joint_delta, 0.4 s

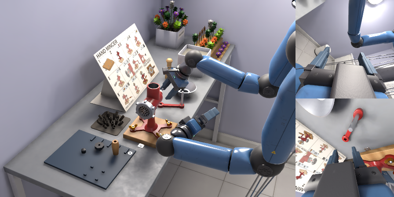R joints -4 7 100 -1 -77 127, 586 -180 91, 50 3 -87, -73 55 -40, 45. L joints 1 -2 87 88 -112 -37, 341 13 157, -35 -94 0, -49 18 85, 94. Torso joints 769. Base. Camera 132 1007 901, 35 -76 -55, -90 -43 1

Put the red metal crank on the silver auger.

R492632334453307693500 B500500500
